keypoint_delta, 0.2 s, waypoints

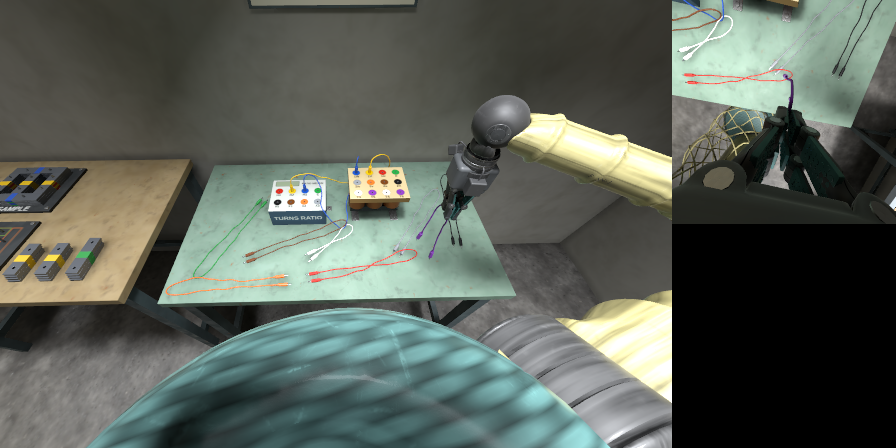R 286 472 404, -1 100 0, 100 1 -8, 3. Base. Head -16 53. Camera 810, 0 80 60, 100 0 0

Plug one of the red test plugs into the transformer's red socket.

R499490500506500500497500501 B500500500 E500500
